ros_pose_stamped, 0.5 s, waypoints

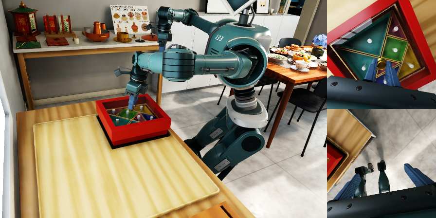R 373 -185 236, 0 0 -100, 0 -100 0, 110. L 449 189 114, 17 -3 -98, -18 -98 0, 21. Base. Camera 255 1090 617, 6 -87 -49, -99 -11 8
right_pose: {position: {x: 0.3735, y: -0.1846, z: 0.2355}, orientation: {x: 1.000, y: 0.000, z: 0.000, w: 0.000}}
right_gripper: {position: 0.1100}
left_pose: {position: {x: 0.4489, y: 0.1892, z: 0.1142}, orientation: {x: 0.992, y: -0.089, z: 0.087, w: 0.007}}
left_gripper: {position: 0.0212}
base: {forward: 0.0000, left: 0.0000, turn_left: 0.000}

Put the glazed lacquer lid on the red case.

right_pose: {position: {x: 0.3732, y: -0.1847, z: 0.2356}, orientation: {x: 1.000, y: 0.000, z: 0.000, w: 0.000}}
left_pose: {position: {x: 0.4492, y: 0.1894, z: 0.1032}, orientation: {x: 0.992, y: -0.090, z: 0.087, w: 0.007}}
left_gripper: {position: 0.0000}
base: {forward: -0.0001, left: 0.0000, turn_left: 0.000}
